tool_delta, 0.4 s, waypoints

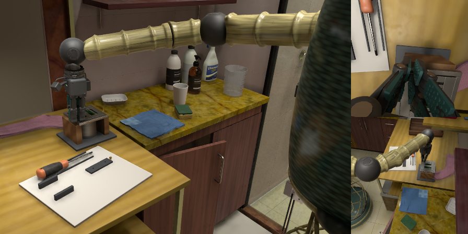R -318 515 1048, -2 100 -1, -54 0 84, 7. Base. Camera 635, 3 43 90, 100 -6 0

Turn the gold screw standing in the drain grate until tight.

R500500500500500501493 B500500500
